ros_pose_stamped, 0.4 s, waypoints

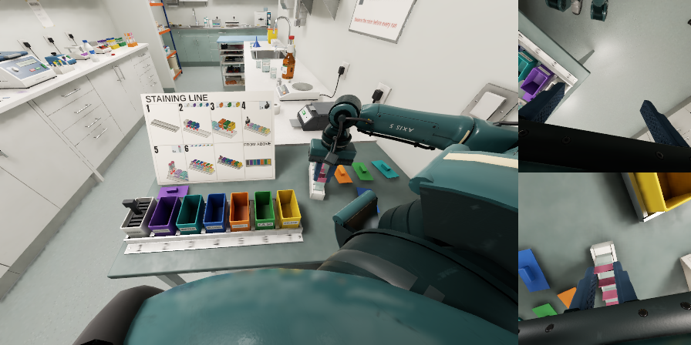R 292 -416 84, -2 1 -100, 71 71 -1, 25. L 346 233 282, 0 0 -100, 0 100 0, 110. Base. Head -34 45. Camera 97 -46 469, 59 -40 -70, -57 -82 0
right_pose: {position: {x: 0.2918, y: -0.4159, z: 0.0840}, orientation: {x: -0.382, y: -0.924, z: -0.002, w: 0.013}}
right_gripper: {position: 0.0254}
left_pose: {position: {x: 0.3455, y: 0.2331, z: 0.2819}, orientation: {x: -0.001, y: 1.000, z: 0.000, w: 0.000}}
left_gripper: {position: 0.1100}
base: {forward: 0.0000, left: 0.0000, turn_left: 0.000}
head: {pan: -0.601, tilt: 0.778}

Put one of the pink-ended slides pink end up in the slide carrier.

right_pose: {position: {x: 0.3037, y: -0.3880, z: 0.1536}, orientation: {x: -0.376, y: -0.926, z: -0.003, w: 0.012}}
right_gripper: {position: 0.0230}
left_pose: {position: {x: 0.3455, y: 0.2331, z: 0.2820}, orientation: {x: -0.001, y: 1.000, z: 0.000, w: 0.000}}
base: {forward: 0.0000, left: -0.0001, turn_left: 0.000}
